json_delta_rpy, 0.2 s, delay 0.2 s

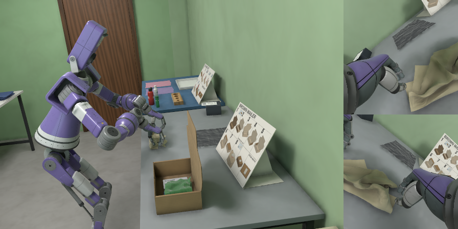R 468 -79 38, 1 0 -100, 100 1 1, 16, tips 15 31 124, 21 62 126, 4 62 125, -13 63 122. L 490 150 36, 1 0 -100, -100 -1 -1, 15, tips 15 -32 124, 21 -62 125, 4 -62 126, -12 -63 121. Base. Camera 492 -1744 779, 5 94 -33, 99 -8 -9

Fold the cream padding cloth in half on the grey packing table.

{"right": {"position": {"x": -2.1, "y": 0.9, "z": -7.9}}, "left": {"position": {"x": -3.1, "y": 0.1, "z": -7.4}, "middle": {"middle_x": 0.0, "middle_y": -0.1, "middle_z": -1.0}}}
